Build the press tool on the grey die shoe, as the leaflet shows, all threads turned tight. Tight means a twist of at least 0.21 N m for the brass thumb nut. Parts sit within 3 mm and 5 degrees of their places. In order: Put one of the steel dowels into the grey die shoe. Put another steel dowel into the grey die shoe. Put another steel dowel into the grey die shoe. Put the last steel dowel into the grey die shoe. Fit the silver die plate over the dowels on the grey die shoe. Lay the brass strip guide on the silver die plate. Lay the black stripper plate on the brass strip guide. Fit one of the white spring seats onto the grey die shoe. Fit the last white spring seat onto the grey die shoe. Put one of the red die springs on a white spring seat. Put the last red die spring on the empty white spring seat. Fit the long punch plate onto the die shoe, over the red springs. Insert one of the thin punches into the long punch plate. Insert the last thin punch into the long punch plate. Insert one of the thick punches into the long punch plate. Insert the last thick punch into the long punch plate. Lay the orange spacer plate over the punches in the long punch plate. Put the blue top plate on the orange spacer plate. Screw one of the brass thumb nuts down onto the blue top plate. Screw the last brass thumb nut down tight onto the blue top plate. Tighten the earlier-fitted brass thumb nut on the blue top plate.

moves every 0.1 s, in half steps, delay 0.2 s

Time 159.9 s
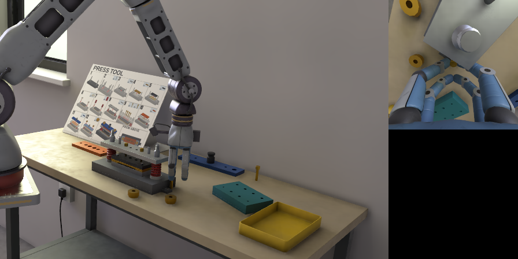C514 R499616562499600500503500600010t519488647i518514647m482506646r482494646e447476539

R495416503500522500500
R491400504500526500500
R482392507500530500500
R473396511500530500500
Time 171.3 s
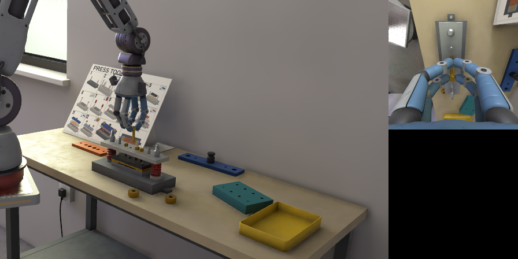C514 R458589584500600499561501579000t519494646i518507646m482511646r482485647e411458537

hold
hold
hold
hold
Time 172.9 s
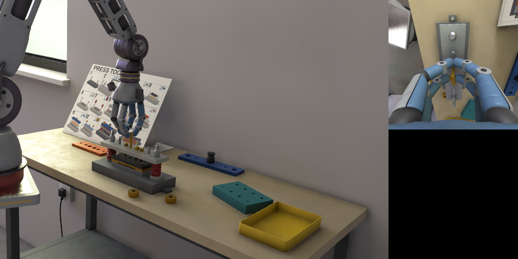C514 R458593584499600499561501579000t519494646i518507646m482511646r482485647e413459539

R502520502
R502538502
R502542502
R502530502
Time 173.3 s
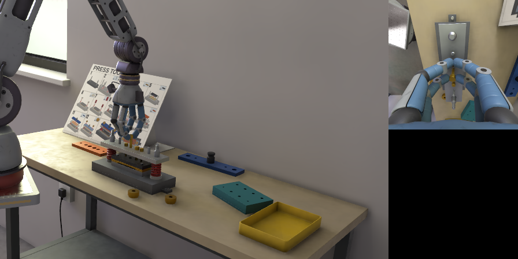C514 R458598584499600499561501579000t519494646i518507646m482511646r482485647e415461542

R502516502
hold
R500500500
hold
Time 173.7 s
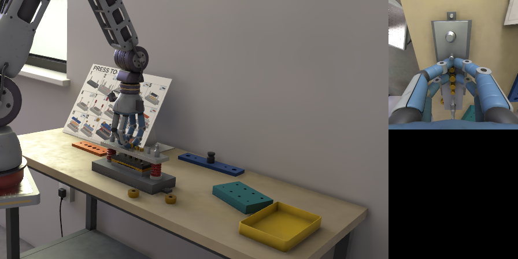C514 R458601585499600499561501579000t519494646i518507646m482511647r482485647e417462544

Rt500501499i500497498m500495498r500505498
Rt500491501i500507501m500505500r500496500
R500498500t500474502i500526502m500522501r500480501
Rt500463501i500539501m500534500r500470500
Rt500468500i500535500m500531500r500473500
Ri500521498r500483499
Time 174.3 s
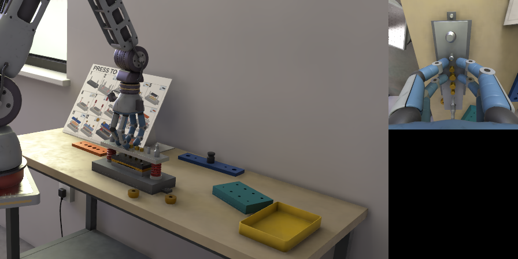C514 R458601585499600499561501579053t519465648i518533648m482534648r482465648e417462544

R500496500t500493499
R500472502
R495448505
R481434523
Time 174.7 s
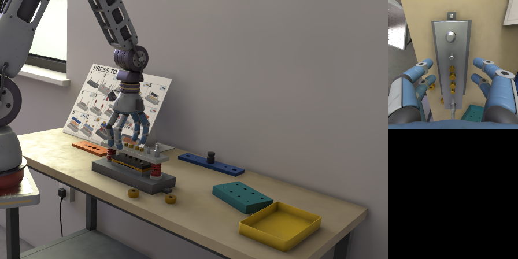C514 R458599585499600499561501579078t519453647i518547646m482547647r482454647e416461543

R469438545
R454460568
R443490582
R437514589
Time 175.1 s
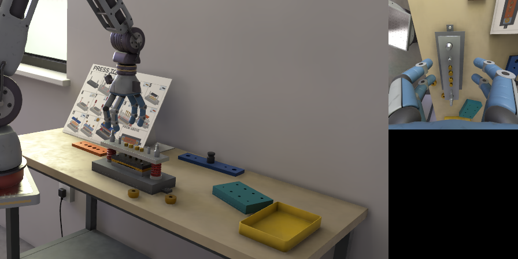C514 R452587593500600499561501579078t519453647i518547646m482547647r482453647e408458540

R439528588
R442538586
R442544584
R443550582
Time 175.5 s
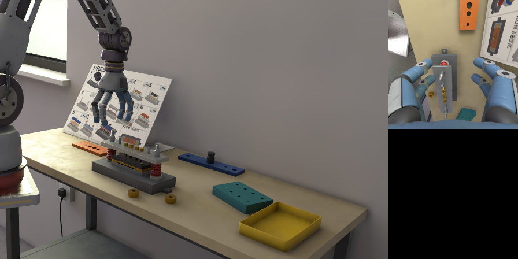C514 R439591612500600498561501579078t519453647i518547646m482547647r482453647e407462552

R445554579
R446558577
R448560575
R453564570
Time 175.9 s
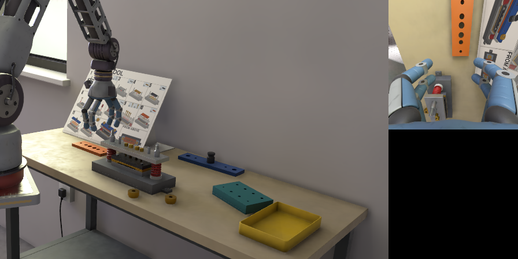C514 R426604631500600498561501579078t519453647i518547646m482547647r482453647e405470568

R460564557
R474554538
R488538518
R497520505
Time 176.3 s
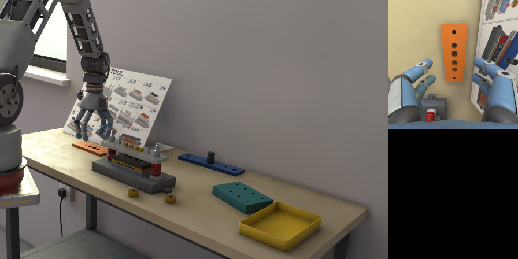C514 R419617641500600498561501579078t519453647i518547646m482547647r482453647e404480582

hold
hold
hold
hold
R500510498t500504500i500496500m500497500r500503500
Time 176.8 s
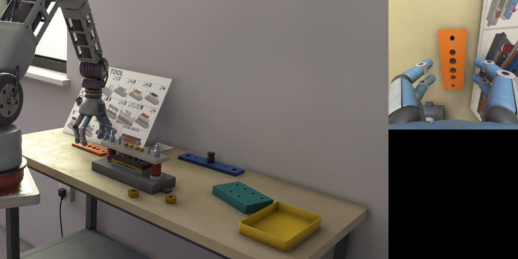C514 R418618641500600499561501579079t519453647i518547646m482547647r482453647e404481583

R500522498t500505500i500494500m500495500r500505500
R500528498500502500500t500505500
R500528498t500504500i500495500m500495500r500505500
R500520500t500507499i500490499m500490499r500510499
R500512500t500501500i500499500m500499500r500501500
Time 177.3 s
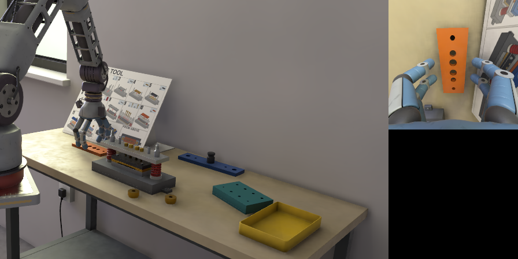C514 R419623641500600499562501579069t519458647i518542646m482543647r482458647e405484586

Rt499500500i500500501m500500499r500499500
R500502500t500498500m500503500r500497500
Ri500501500r500499500
Ri500501500
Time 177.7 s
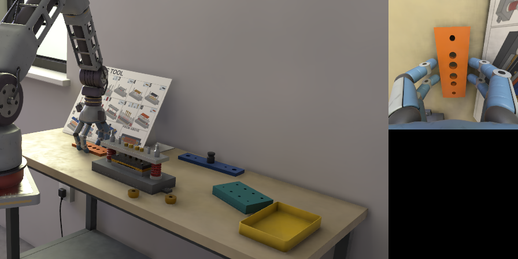C514 R419625641500600499562501579063t518460646i518539647m482540646r482460646e405485587

Rt500502500i500498500m500498500r500502500
R500506500t500505500i500495500m500495500r500505500
R500510500
Rt500505500m500495500r500505500
R498508498t500505500i500495500m500495500
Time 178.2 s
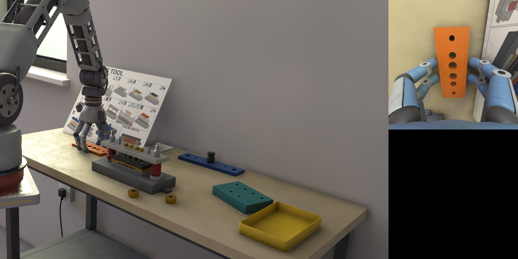C514 R419625641500600499562501579058t519464646i518538646m482537646r482461646e405485587

Rt500499500
Rt500499500m500495500r500505500
Ri500495500m500500501
hold
Rm500501500r500505500
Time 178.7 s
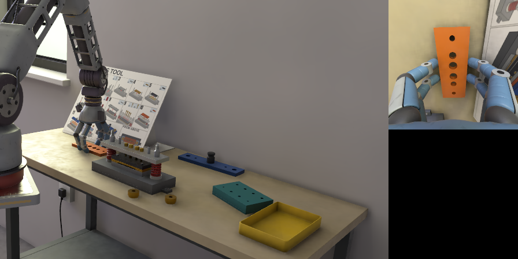C514 R419625641500600499562500579055t519464646i518535646m482535646r482464646e405485587

Ri500500501
hold
Ri500499500m500499500r500501500
R500504500t500513498i500482497m500481497r500518497
R500500500t500525493i500465488m500465488r500535489
R500494500t500533488i500454480m500455480r500546481
R500482498
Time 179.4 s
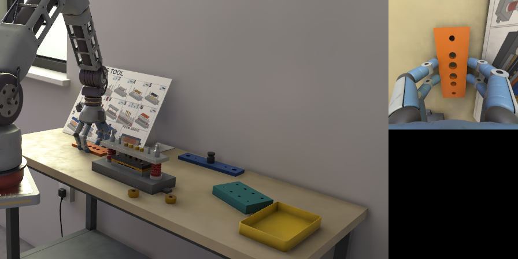C514 R418625641500600499562501579050t519467646i518533646m482533646r482467646e405485587

R501456496t500531489m500456481r500544481
R506430493
R514408482
R522402470
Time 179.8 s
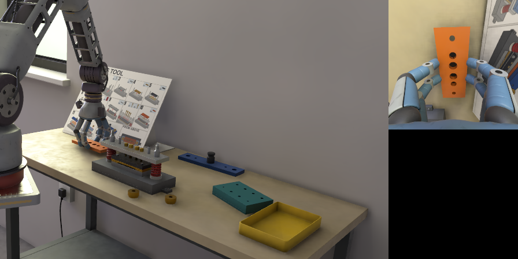C514 R419615640500600499562501579049t519467646i518532646m482533646r482467646e404480582

R534408454
R542422443
R548434434
R551446427
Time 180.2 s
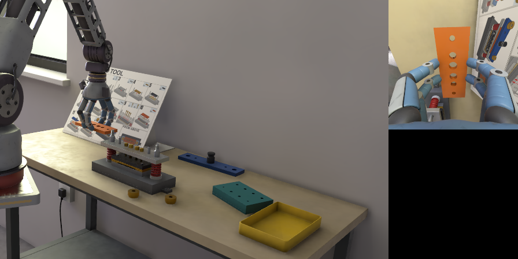C514 R426599631500600499562501579049t519467646i518532646m482532646r482467646e404469567

R557456422
R559464420
R561472418
R561478418
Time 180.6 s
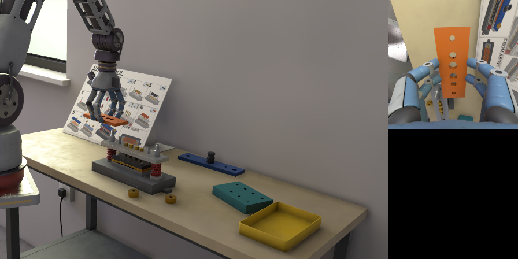C514 R437590615499600500562501579049t519467646i518532646m482532646r482467646e406462553

R562484417
R562490417
R564498417
R561504418
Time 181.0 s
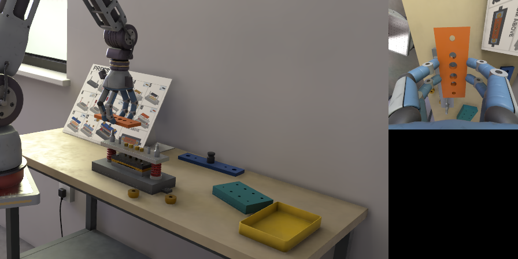C514 R452587596499600500562501579049t519467646i518532646m482532646r482467646e408459542

R556514424
R548520434
R533526460
R514524482
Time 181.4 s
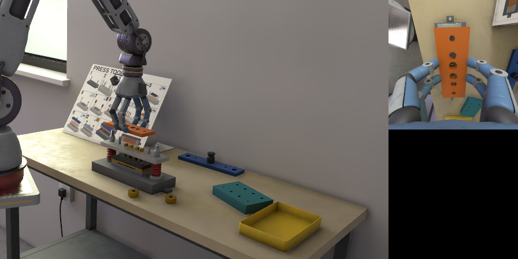C514 R463590581499600500562501579049t519467646i518532646m482532646r482467646e413459537

R505516497
hold
hold
hold
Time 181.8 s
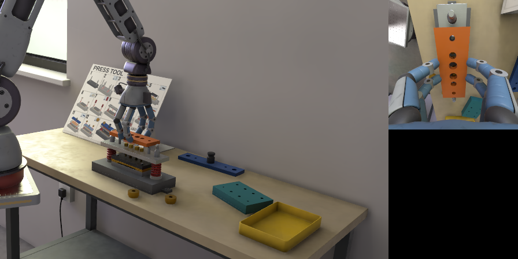C514 R464594579499600499562501579049t519467646i518532646m482532646r482467646e416460538

hold
R498500500500500498500
R498506502
R498508502
R500508500
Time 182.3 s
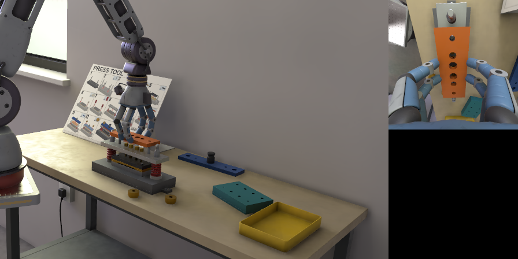C514 R464595580500600499562500579049t519467646i518532646m482532646r482467646e416460539

R500506498
R500510500
R500514500
R500516500
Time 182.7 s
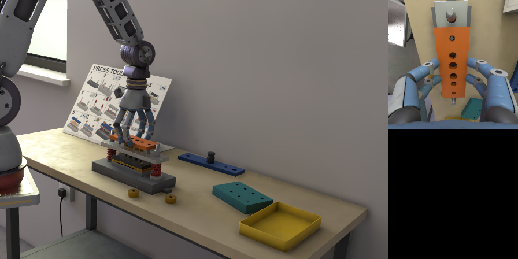C514 R464598580500600499562500579049t519467646i518532646m482532646r482467646e417461540

R500514500
R500510500
hold
hold
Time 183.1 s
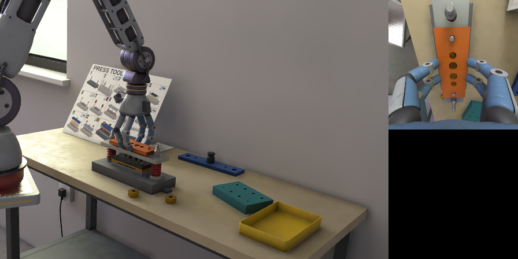C514 R464601580500600499562501579049t519467646i518532646m482532646r482467646e420462542

R500500500t500523493i500465488m500465488r500534488
Rt500508499i500487498m500487498r500513498
R500498500t500499500i500500501m500500501r500500501
Ri500501500m500501500r500499500
hold
R498498500t500500499i500500499m500500499r500500499
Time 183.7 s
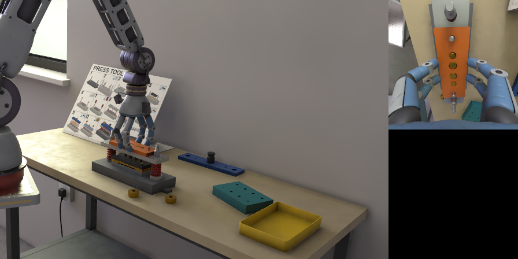C514 R464601580500600499562500579054t519465646i518535647m482535647r482465647e420462542

R498488500t500498500i500502500m500502500r500498500
R500480500t500496500i500503500m500503500r500497500
R500484500t500497500i500503500m500503500
R500494500t500498500
hold
